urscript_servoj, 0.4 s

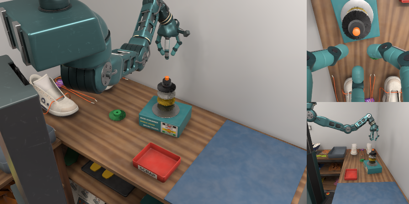R joints -36 62 60 -30 -93 -139, 601 311 1183, 0 0 -100, -97 25 0, 31, tips 0 -24 153, 21 12 153, -21 12 153. Torso joints 798. Base. Camera -193 -639 1839, 48 64 -60, 80 -60 0
servoj([-0.6288, 1.0868, 1.0444, -0.5206, -1.6296, -2.4334])
rq_move(201)
set_thumb([0.000, -0.024, 0.153])
set_index([0.021, 0.012, 0.153])
set_middle([-0.021, 0.012, 0.153])
set_torso([0.798])
set_base([0.000, 0.000, 0.0000])

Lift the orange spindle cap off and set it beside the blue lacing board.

servoj([-0.6295, 1.0955, 1.0434, -0.5223, -1.6374, -2.4372])
set_thumb([0.000, -0.025, 0.153])
set_torso([0.756])
set_base([0.000, 0.000, -0.0001])
